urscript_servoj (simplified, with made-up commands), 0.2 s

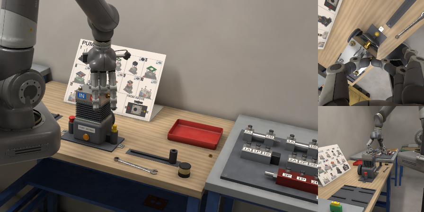R joints -19 1 9 133 -2 45 111, 391 209 1002, 6 16 -99, -20 -97 -17, 1, tips 0 -15 157, 30 95 176, 0 9 159, -30 101 174. Torso joints 748. Base. Camera -183 -1186 1596, 47 79 -39, 88 -47 9
servoj([-0.3365, 0.0125, 0.1511, 2.3262, -0.0347, 0.7913, 1.9314])
rq_move(254)
set_thumb([0.000, -0.015, 0.157])
set_index([0.030, 0.095, 0.176])
set_middle([0.000, 0.009, 0.159])
set_ring([-0.030, 0.101, 0.174])
set_torso([0.748])
set_base([0.000, 0.000, 0.0000])

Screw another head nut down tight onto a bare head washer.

servoj([-0.3379, 0.0127, 0.1474, 2.3305, -0.0217, 0.7837, 2.3212])
set_thumb([0.000, -0.011, 0.156])
set_middle([0.000, 0.004, 0.156])
set_ring([-0.030, 0.108, 0.170])
set_base([0.000, 0.000, 0.0003])
